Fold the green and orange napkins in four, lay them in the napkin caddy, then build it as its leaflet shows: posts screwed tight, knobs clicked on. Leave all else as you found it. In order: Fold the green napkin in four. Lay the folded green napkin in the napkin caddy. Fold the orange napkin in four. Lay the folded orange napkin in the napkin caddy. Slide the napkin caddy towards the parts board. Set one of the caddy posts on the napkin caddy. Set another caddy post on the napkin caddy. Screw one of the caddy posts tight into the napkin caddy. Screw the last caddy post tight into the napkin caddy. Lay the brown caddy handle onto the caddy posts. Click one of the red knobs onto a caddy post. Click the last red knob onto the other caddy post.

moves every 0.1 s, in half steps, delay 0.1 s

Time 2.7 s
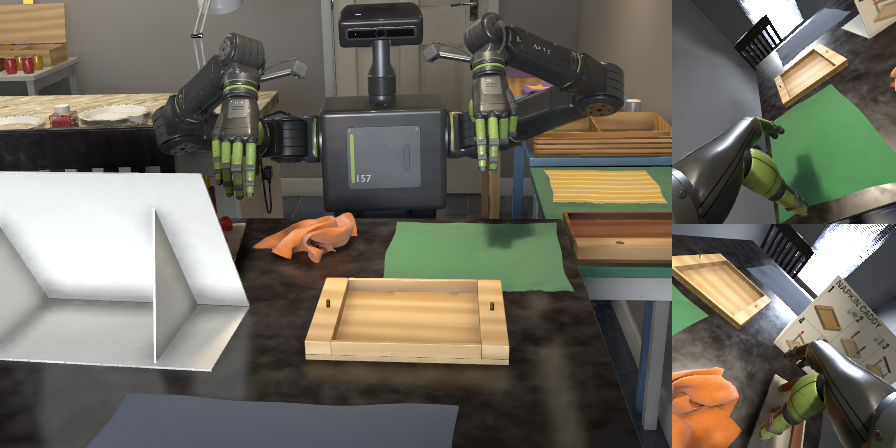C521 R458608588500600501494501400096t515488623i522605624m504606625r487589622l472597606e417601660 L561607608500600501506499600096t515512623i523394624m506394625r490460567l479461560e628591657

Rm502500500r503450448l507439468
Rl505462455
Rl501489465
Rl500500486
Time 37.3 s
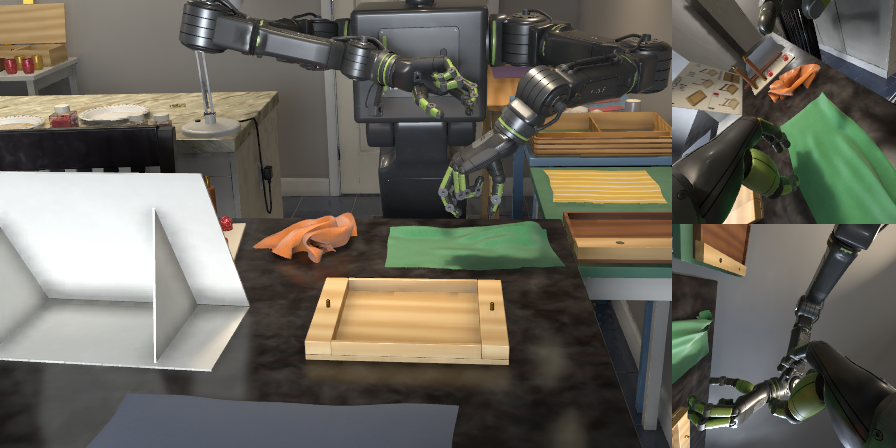C521 R545587604524540412597483518040t515519625i524574626m506574625r490540566l479539559e438550648 L552620578500600500599500486040t515481625i524426626m506426625r490460566l478461560e633572618

R460546503572550473500
R463546511568550478500e497518497
R465544518562548480500
R466544525558544485500
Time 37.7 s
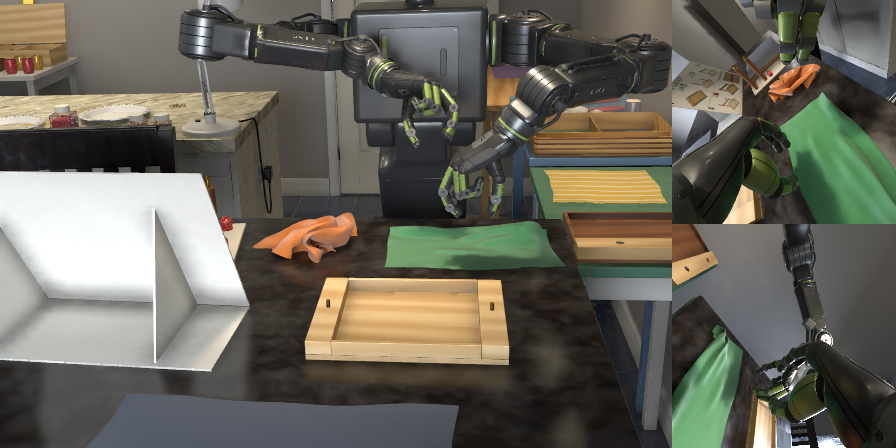C521 R536599606506579438589468468040t515519625i524574626m506574625r490540566l479539559e437553647 L552620578500600500599500486040t515481625i524426626m506426625r490460566l478461560e633572618

R469540528552540487500
R473534532548538492500
R476530532542534494500e503510497
R480524531535530496500e500514497
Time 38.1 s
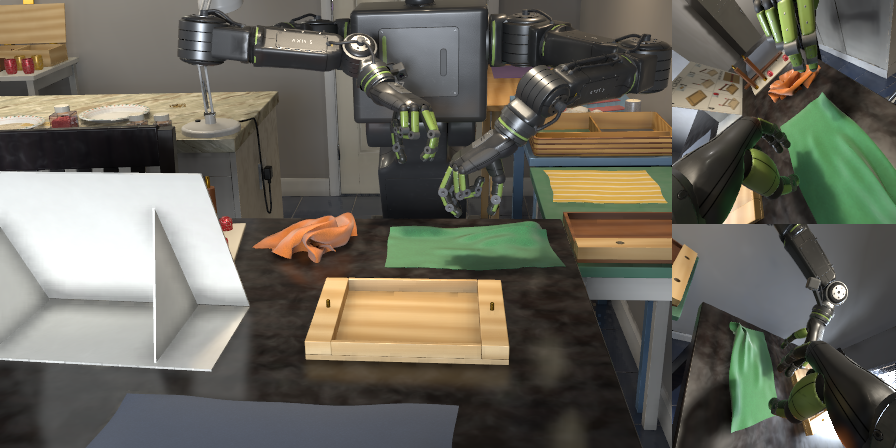C521 R529609615500597475569482430040t515519625i524574626m506574625r490540566l479539559e436557648 L552620578500600500599500486040t515481625i524426626m506426625r490460566l478461560e633572618

R482520530531526497500
R484516527527522499500
R489510523521516499500
R493506518516512499500
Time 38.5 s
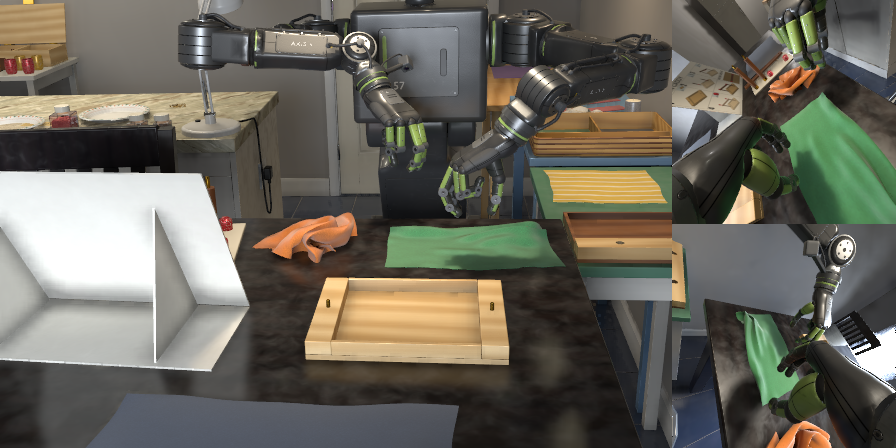C521 R526613621500600495556496417040t515519625i524574626m506574625r490540566l479539559e435558648 L552620578500600500599500486040t515481625i524426626m506426625r490460566l478461560e633572618

R494504511510508501500
R496502507504504501500
hold
R500498503
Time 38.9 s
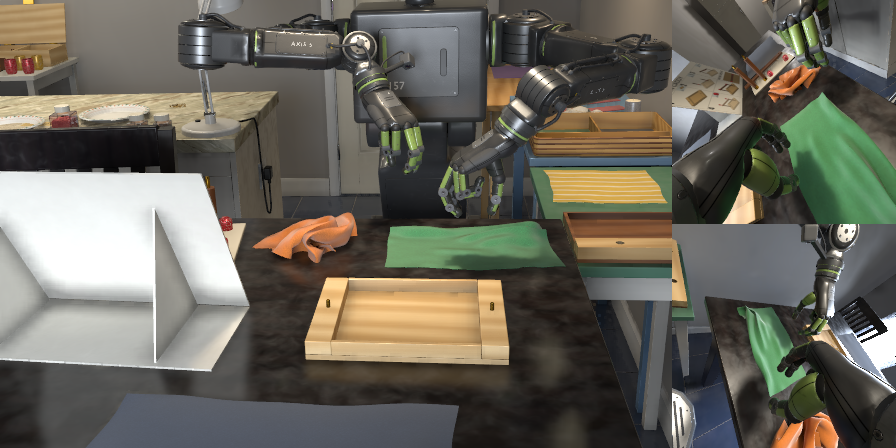C521 R525614622500600500552500415040t515519625i524574626m506574625r490540566l479539559e435558648 L552620578500600500599500486040t515481625i524426626m506426625r490460566l478461560e633572618

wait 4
R503498503
hold
hold
hold
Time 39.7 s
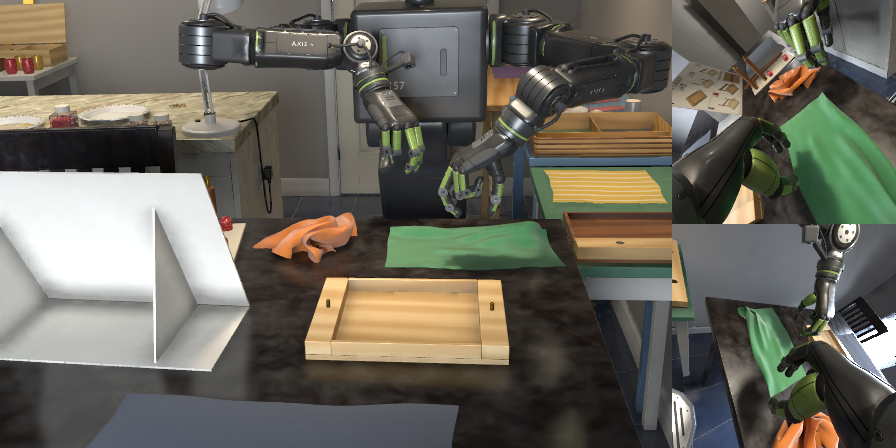C521 R525614622500600500552500415040t515519625i524574626m506574625r490540566l479539559e436558647 L552620578500600500599500486040t515481625i524426626m506426625r490460566l478461560e633572618

R507502499500492500500 L500500503
R517506492500482500500 L500502506
R527510487500476500500 L500502506
R534512483499470499500 L500504506
